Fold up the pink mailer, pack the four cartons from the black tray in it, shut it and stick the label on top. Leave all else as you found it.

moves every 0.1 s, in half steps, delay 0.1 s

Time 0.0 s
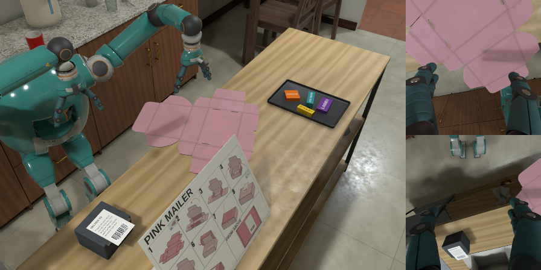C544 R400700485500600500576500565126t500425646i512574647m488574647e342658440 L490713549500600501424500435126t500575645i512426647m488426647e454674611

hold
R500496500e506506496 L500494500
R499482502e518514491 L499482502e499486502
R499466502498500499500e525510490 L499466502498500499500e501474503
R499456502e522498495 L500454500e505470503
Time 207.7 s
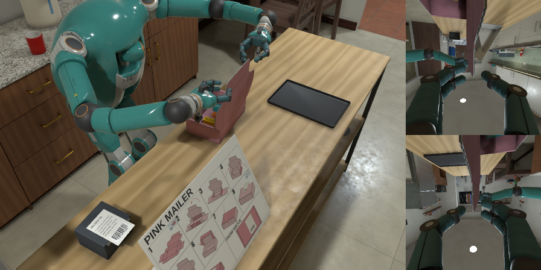C544 R519687506558520579419502559027t500477645i512522647m488521647e413695472 L544688553465521409593498464027t500523646i512478647m488478646e515690662

R517502533t500505500i500495500m500495500 L483500467500498500500t500495500i500506500m500504500
R509500518t500505500i500495500m500495500 L490500484t500495500i500506500m500504500
Rt500505500i500495500m500495500 Lt500495500i500506500m500504500
Rt500505500i500495500m500495500 Lt500495500i500506500m500504501
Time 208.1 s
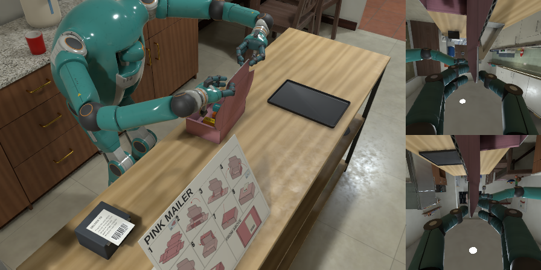C544 R522687512558521579419502559015t500484645i512516647m488515647e416695474 L541688547466521408594498465015t500516646i512485647m488483646e516690659

Rt500505500i500495500m500495500 Lt500495500i500506500m500504501
Rt500505500i500495500m500495500 Lt500495500i500506500m500505500
R500500500t500505500i500495500m500495500 Lt500495500i500506500m500506500
R499500502497498496500t500505500i500495500m500495500 L500500500497502496500t500495500m500506500
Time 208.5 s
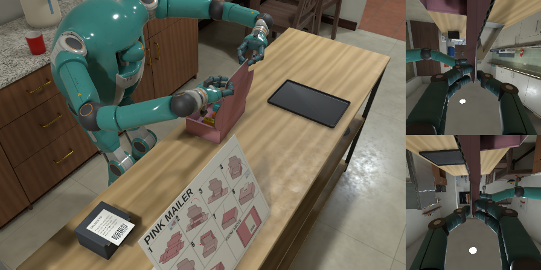C544 R522687512558521579419502559003t500490646i512510647m488510647e416695474 L541689547466521408594498465003t500510646i512492647m488488647e516690659

R496502503494496490500t500501500i500499500m500499500 L497502501494504490500t500500499i500501499m500506500
R490506506486492475500t500509496i500493497m500494497 L488506505487508473500t500495498i500506498m500503499
R483510512475486461500t500517490i500487493m500488493 L482510509479512456500t500486493i500513494m500508495
R480514513470484454500t500523486i500482490m500484491 L481514511478514449500t500478488i500519491m500513493
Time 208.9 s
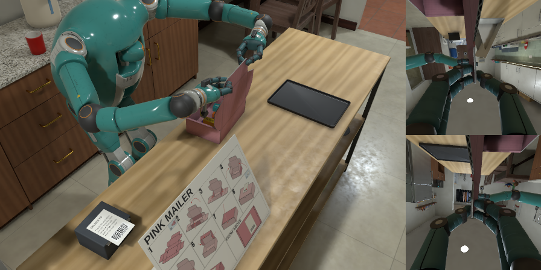C544 R520687512557519580418513556000t500491646i512509647m488507647e415697474 L539689548465519408592487462001t500510646i512492647m488493647e515692660

R482518509468484453500m500485493 L482518509479514447500t500476486i500521489m500514492
R483524507465486454500t500521488i500482491 L485522508480514445500t500477487m500513493
R485528508465486454500 L487526509481514444500
R486530506462488454500 L487528507481510444500
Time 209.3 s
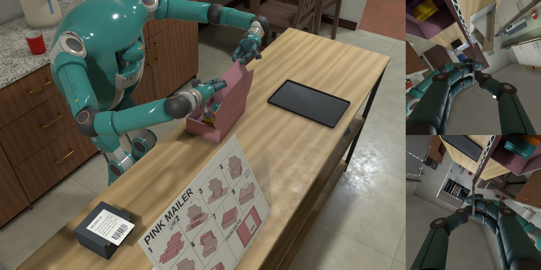C544 R515689515555519581427558536000t500493645i512507646m488506646e413702474 L534691551463519409570442459000t500508645i512494647m488494646e514697662

R488530505462490454500 L489528508481508444500i500519490m500514493
R488528505462492454500i500485493m500483492 L489528508482508442500
R491528504462494454500 L490528506482506442500
R494528504463496453500 L493528505481504444500
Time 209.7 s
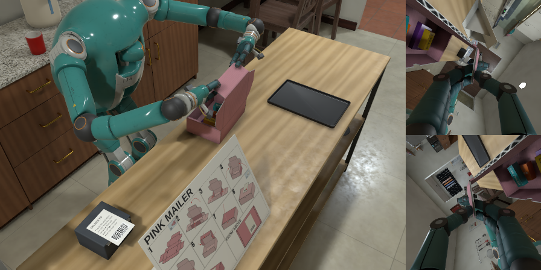C544 R512694517557521579452587511000t500493645i512506646m488507647e409707474 L532696552465521409536413467000t500508645i512495647m488493646e512702665

R496530503463498453500 L496530504481502444500e489524521
R496530503463498453500 L498530504481500444500
R497528501469498455500 L498526504481500448500
R500518500480500472500i500485492m500481491 L501518503487500467500i500518491m500517492
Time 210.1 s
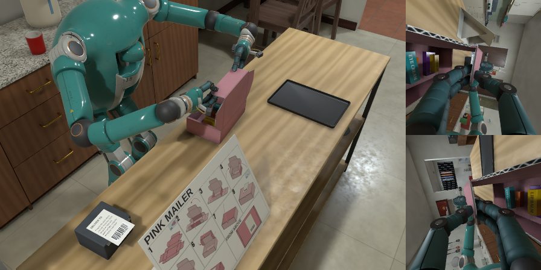C544 R511699517562521575483598488000t500493644i512506646m488508647e405714475 L530701553471520406500402479000t500508645i512495647m488492646e510708669

hold
hold
R504514497485500481500 L504514500491498478500
R505524498471502459500 L507524499483496454500
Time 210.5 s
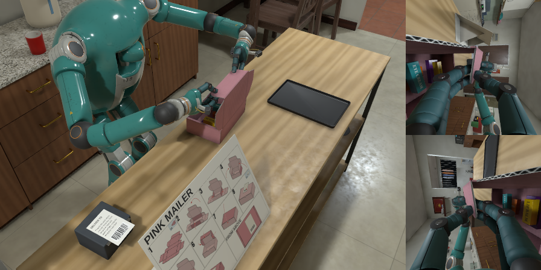C544 R511701517565519574495598479000t500493644i512506646m488508647e403717476 L530703553474519405485402485000t500507645i512494647m488492646e509711670

R508528497466502452500 L508528497480496445500
R508526497466502452500 L510528498478496445500
R511526496466504452500 L513528497478496445500
R512524495468504453500 L513526496479494447500
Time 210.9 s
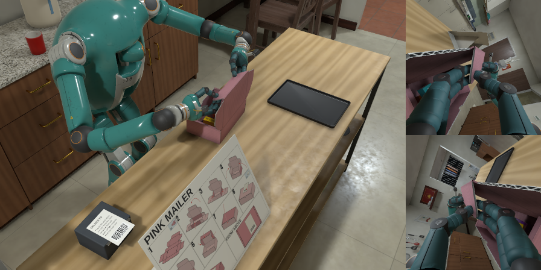C544 R513706516572511568530584454000t500493644i512507646m488508647e401725479 L532708552483511402445416500000t500507645i512494647m488492646e504720670

R512518495477502466500 L513520496484494461500
R506512496487502480500 L510514498491496478500
R503508499493502492500 L506510501498498490500
Rt500519489i500484491m500481489
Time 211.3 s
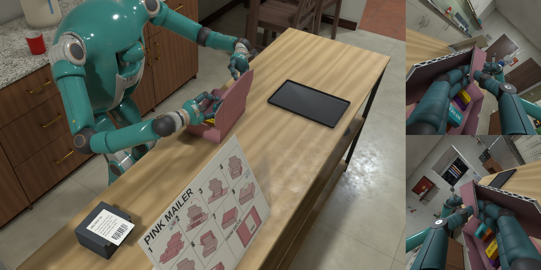C544 R514709515575505566546568443000t500493644i512507646m488508647e400733484 L533710551487504401427432507000t500507645i512494647m488492646e500729668

L504506500
R503504499
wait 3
R500504500503500504500 L504506502503500504500t500479488i500519489m500517491
R497498501512498517500 L499500502507500517500
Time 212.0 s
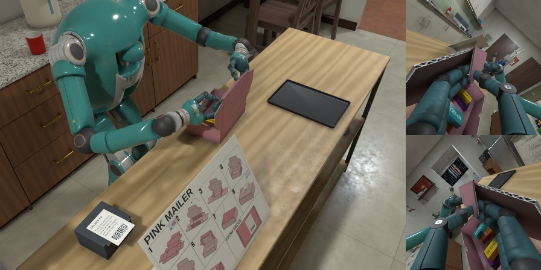C544 R515709515576505565546566441000t500493644i512507646m488508647e400733485 L533710551487504401426433507000t500507645i512494647m488492646e500729668

R494492504521498530500t500515493i500487494m500485493 L496492504514502534500t500484492i500515493m500513494
R491486504527498540500t500505498i500496498m500494498 L493488505520504546500t500494498i500505498m500505498
R491482504529498546500t500499500i500501500m500501500 L493484505521504548500t500501500i500499500m500499500
R494480504527498540500t500498500i500502500m500502500 L496482504519504543500t500502500i500498500m500498500
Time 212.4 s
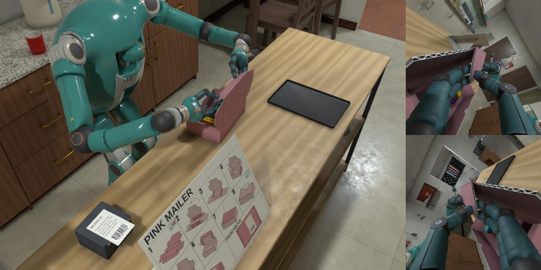C544 R513707516573511568530584454000t500492645i512507646m488509647e400728481 L532708552483511402446416500000t500508645i512494648m488491647e503723670

R496480503523498534500t500497500i500503500m500503500 L496480503516502539500t500503500i500497500m500497500
R497478501522498531500t500496500i500504500m500504500 L497480501513502536500t500504500i500496500m500496500
R498478499522498531500t500486500i500512500m500511499 L497478501514502534500t500513500i500487499m500489500
R496482496521500530500t500486500 L499480506514502534500t500516500i500487499m500490500
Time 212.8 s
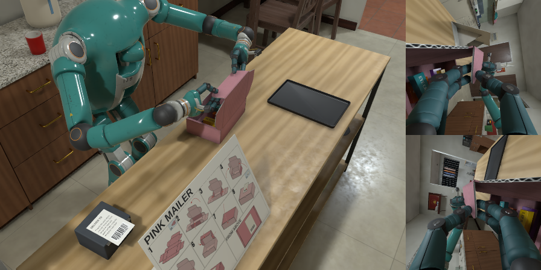C544 R512702517568516571509595469005t500489645i512510647m488512647e402720477 L531704553478517404469405491005t500512645i512491648m488489647e507715670

R492480489520500528500t500489501i500509500 L504482513513500533500t500512500m500492500
R484484474519500525500t500496501m500504500 L513484527510500530500t500503500
R478486458517500524500t500500501 L522486540509500527500t500498500
R477490453513500522500 L527490545511502523500
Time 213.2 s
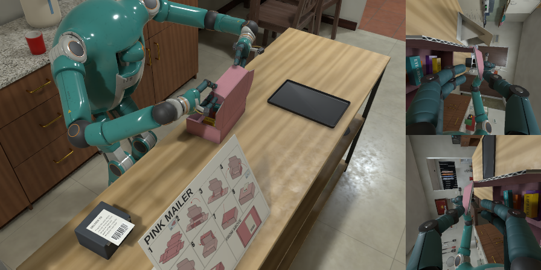C544 R509698513563520575486598486029t500475646i512522647m488521646e402714474 L533700557473520406496402480030t500525645i512478647m488478647e509709672

R478490454508498515500t500501500 L528492543510502516500
R481496453492494498500 L530496542504506491500
R484502452472490479500 L531502540499510466500
R487506455460486469500 L530506535495512451500
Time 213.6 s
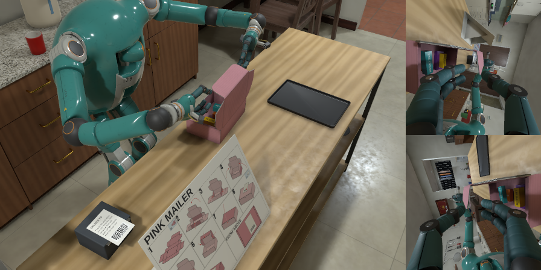C544 R504697502560524576482597484028t500477646i512522647m488522646e400710472 L539699567469524408497403476028t500523645i512478647m488478647e509705674

R489506459455484464500 L527508531495516444500
R492508462453482463500 L527510527495518439500
R495508466453480463500 L525508521494518441500
R498508472455478464500 L522508518495520442500
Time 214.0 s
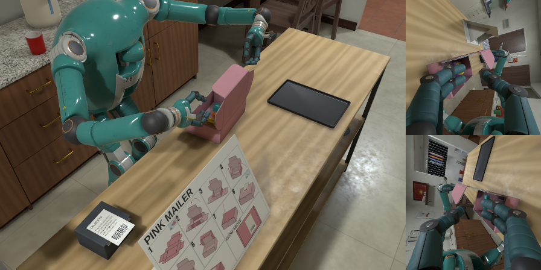C544 R502699493558533574511587452028t500477646i512522647m488522646e401708471 L545700574471533410453413483028t500523645i512478647m488478647e510704674

R501508476455478464500 L521508512495522442500
R501508480455476464500 L518508509495524442500
R504510484454474466500 L513508504495524442500
R507508490454474466500 L512508499495526444500
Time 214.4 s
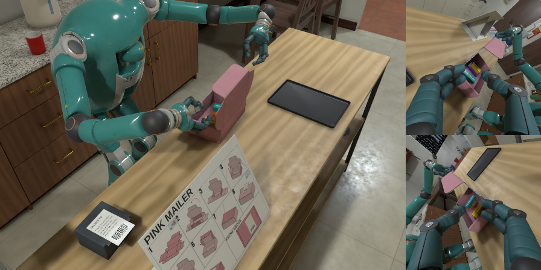C544 R502701488556542571543559431028t500477646i512522647m488522646e404705471 L550702577472543414419441497028t500523645i512478647m488478647e511702672

R508508493457472465500 L511510496496528445500
R511508496458470468500 L509508491496528445500
R514508503456470467500 L504508487496530445500
R516508508456468467500 L502508483497530447500
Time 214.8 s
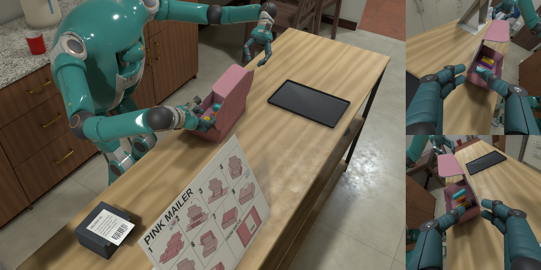C544 R504702487554551567568520430028t500477646i512522647m488522646e408703472 L552704576474551418404480518028t500523645i512478647m488478647e512701668

R515508510461468471500 L500508482497530452500
R511504505478480482500 L502504487497518470500
R504500502492494494500
L498500499501500498500
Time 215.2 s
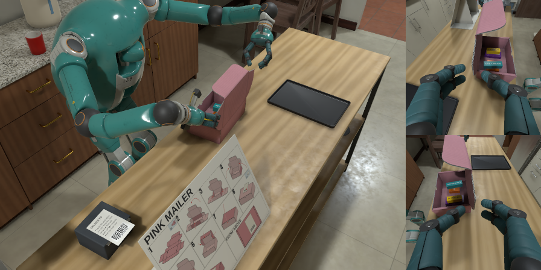C544 R507704488552557564581492442028t500477646i512522647m488522646e412701473 L552706573476557422407508535028t500523645i512478647m488478647e514700664

hold
R501504503 L499502497
R513516515502502501500 L495516484
R523530529502504501500 L489530468499498502500
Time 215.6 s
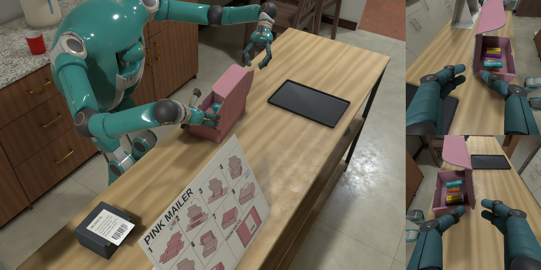C544 R507704489552557563581492442028t500477646i512522647m488522646e412701473 L552706572476558422407509535028t500523645i512478647m488478647e514700664

R528536538502506501500 L486536462501496503500
R527532536502506501500t500505500i500496500m500496500 L485532463t500496500i500504500m500505500
R515518523500504500500t500506500i500495500 L490520475500498500500t500495500i500505500m500506500
R506508510t500506500i500495500m500496500 L496510489t500495500i500505500m500506500
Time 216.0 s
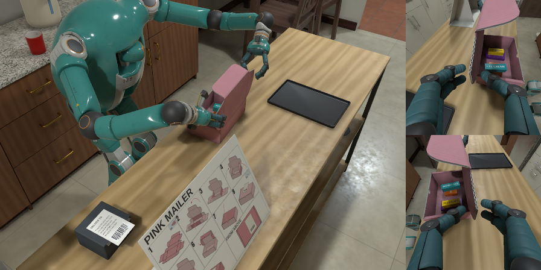C544 R513711496554557562579493439024t500479646i512520647m488520646e413706475 L549713564477558422406507533024t500521645i512479647m488480647e513704661

Rt500506500i500495500m500496500 Lt500495500i500505500m500506500
R500502500t500506500i500495500m500496500 Lt500495500i500505500m500506500
Rt500506500i500495500m500496500 Lt500495500i500505500m500506500
Rt500506500i500495500m500496500 Lt500495500i500505500m500506500
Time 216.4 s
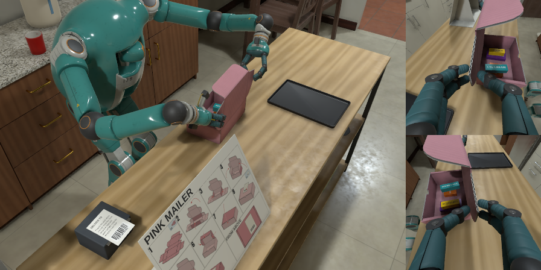C544 R513712497554557562578493438012t500486646i512514647m488516646e413707476 L549714563477558421406508533012t500515645i512485647m488487647e513705660

Rt500506500i500495500m500496500 Lt500495500i500505500m500506500
R499500502500502500500t500506500i500495500m500496500 L499500502500498500500t500495500i500505500m500506499
R493502505499510502500i500494500m500495500 L492502503499488502500t500495500i500505500m500505499
R486504511501522503500t500500499i500499499m500495500 L481504506501478503500t500501500i500505500m500501499
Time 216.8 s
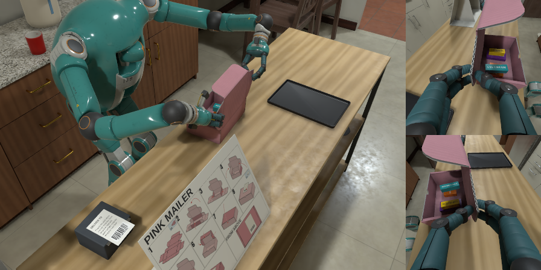C544 R513712497555557561577493437001t500493646i512510647m488512647e413707476 L548714563479557421405507531001t500510646i512491647m488492647e513705661

R477508520502532501500t500503498i500497498m500498499 L470506510501466503500t500498499i500502499m500504498
R474510525503540504500t500507497i500495498m500496498 L464508509502458505500t500494497i500503498m500507497
R475508528504544506500t500510496i500494498m500494497 L462508505503456508500t500490496i500503498m500510496
R479508532505544507500m500491496 L462506501504456511500t500491496
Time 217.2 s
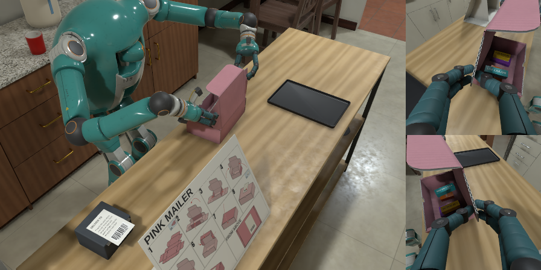C544 R509713500566558548562495421000t500494645i512508646m488512647e402710472 L544715565496558419400505508000t500510645i512494646m488491647e509707673

R483508534509544509500t500507497m500489496e479504496 L463506497504458513500m500511496
R486508533510544512500i500493497e496506500 L465506494504458515500t500493497
R493508532511544510500m500490496 L470506489501458516500
R496508531513542511500 L472508488501458516500
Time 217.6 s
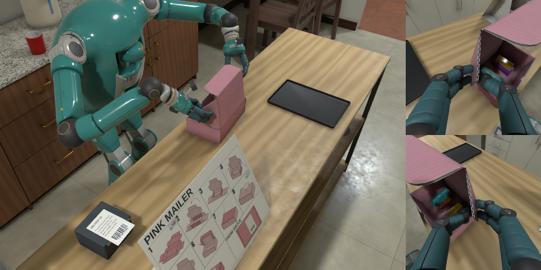C544 R505714506575561524528503404000t500495645i512509646m488512647e396711471 L535716565520561424404496471000t500508645i512493646m488492647e508704679

R497508532513542509500 L475508488500456518500
R499508529514544507500 L476508486498456517500
R502508528518544504500 L479506485496458516500
R505508527517542502500 L483506485494458517500
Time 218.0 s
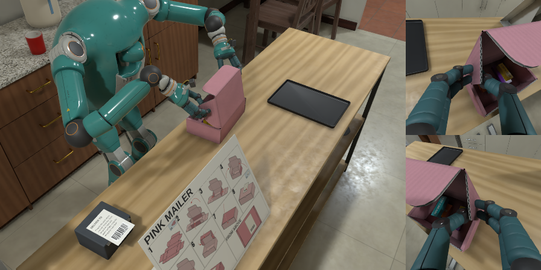C544 R504715512577563506495515401000t500495645i512509646m488512647e401713473 L530717563537563432420485442000t500509645i512493646m488492648e509707674

R503510526516538499500 L483510485490462515500
R502514523515530496500 L481514488487470512500
R490526520510510485500 L480524499482488500500
R480538517504490475500 L478536509476508490500
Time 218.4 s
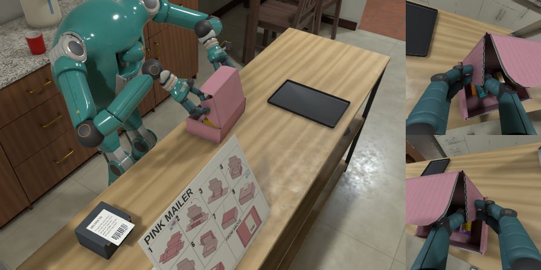C544 R504717516579561494472527408000t500494646i512509646m488511646e408717478 L527719561549560437438473426000t500509646i512493646m488492648e509713665

R478546513501480471500t500509496i500494499m500493497 L479544514477518484500
R482546509497476474500 L484544514480522481500
R485542504488476479500 L489538513487524478500
R488536501484478483500 L494532513494522477500
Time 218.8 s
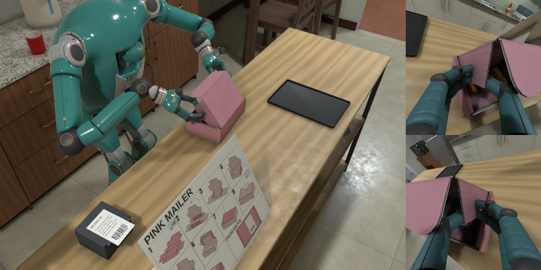C544 R499723518589545503488530405000t500493646i512510646m488511646e390728478 L523726564547545424427470438002t500510646i512492646m488491648e500723679

R493524501489484490500 L496520507498514486500
hold
R501508503
L501504498
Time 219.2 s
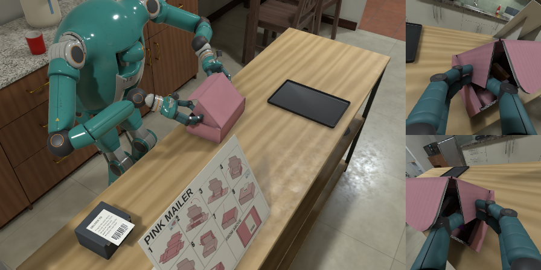C544 R497727518593537508500522402001t500492646i512511647m488511646e381729477 L522730565545537419419478446003t500511646i512492646m488490648e496724686

Lt500492496i500503499m500509496
Lt500497499i500501500m500503499
L501500498t500501500i500499500m500499500
Lt500502500i500498500m500498500
L502498496t500503500i500497500m500497500
L504498497t500504500i500496500m500496500
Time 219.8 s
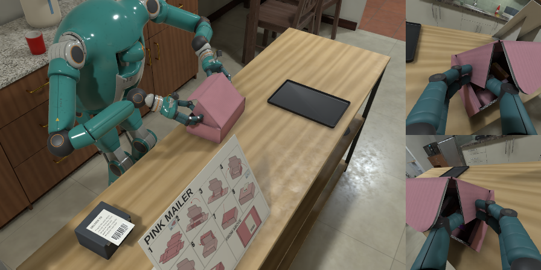C544 R497727518593537508500522402001t500492646i512511647m488511646e381729478 L522729565544537418419478446007t500513646i512490646m488488648e496724686

L502496501t500507499i500491500m500492499
L493496505t500505499i500491500m500493498
L483498512i500495500m500496498
L468498520i500499500m500500499e489496521
